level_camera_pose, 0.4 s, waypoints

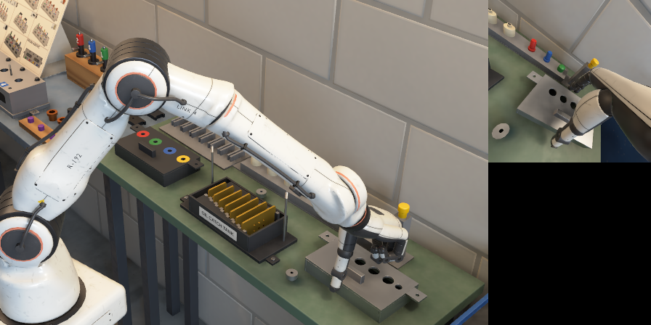R 267 1012 1172, 0 100 0, 75 0 66, 133, tips 21 -12 176, 33 141 179, 9 145 178, -14 57 94, -30 56 84. Base. Camera 1059, 1 54 84, 100 -2 0
R567753543500600500575500566133t500500500i500500500m500500500r500500500l500500500 B500500500

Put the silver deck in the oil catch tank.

R567756543500600500575500566136t500499500i501507498r499500500
